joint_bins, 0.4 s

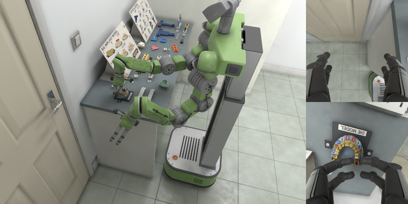R joints -33 39 37 37 128 133 58, 596 119 47, 12 3 -99, -26 97 0, 14, tips 18 -15 131, 18 15 130, -18 14 130, -18 -14 130. L joints 47 -11 74 77 127 165 162, 443 460 126, 46 0 -89, 0 -100 0, 126, tips 18 74 147, 18 -74 147, -18 -74 147, -18 74 147. Torso joints 565. Base. Camera 116 1126 1085, 16 -68 -71, -96 -26 3

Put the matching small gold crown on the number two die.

128 130 129 125 127 130 124 6 128 134 128 128 124 128 128 124 129 128 132 128 128 128 128 128 128 128 128 255 128 128 128 128 128 128 128 128 128 128 128 128 128 128 128 128
